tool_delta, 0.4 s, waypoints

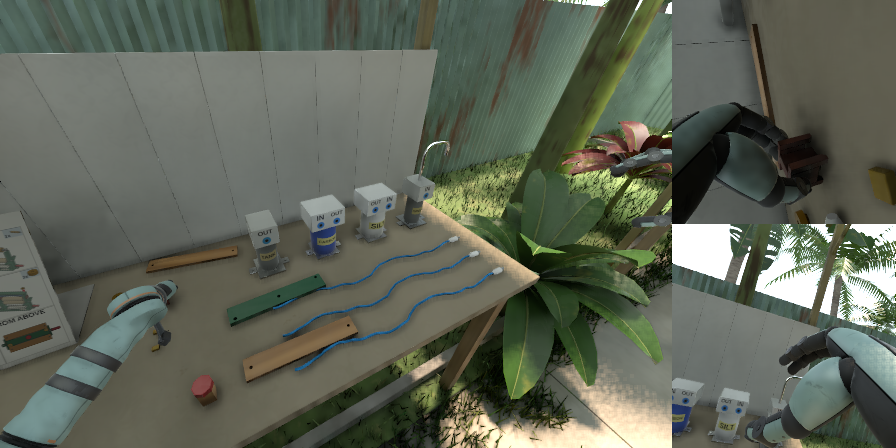R 395 164 299, -65 62 43, -4 -60 80, 62, tips 13 2 104, 17 77 106, 3 76 105. L -457 548 418, -69 70 17, -24 0 -97, 29, tips 13 -19 104, 18 -60 105, 3 -61 105. Base. Camera 576, 0 58 81, 100 -1 0

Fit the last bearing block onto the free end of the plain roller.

R501500499500500499499t500500500i500501500m500500500 L486500486501500501486t501485496i500511497m500506498 B500500500
